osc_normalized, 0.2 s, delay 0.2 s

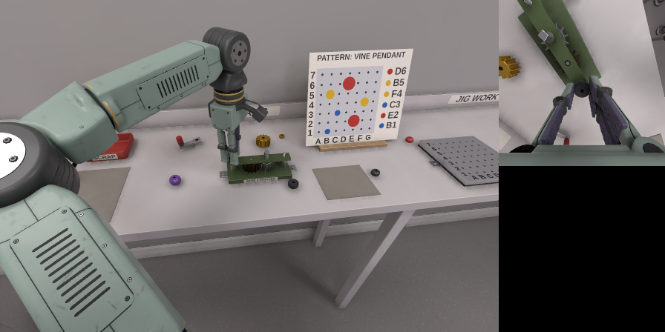R 720 39 72, 0 0 -100, -92 39 0, 25. Camera 240 -1 444, 76 0 -66, -1 -100 0

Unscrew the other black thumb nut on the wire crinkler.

[0.000, 0.000, 0.000, -0.001, 0.000, 0.667, 1.00]
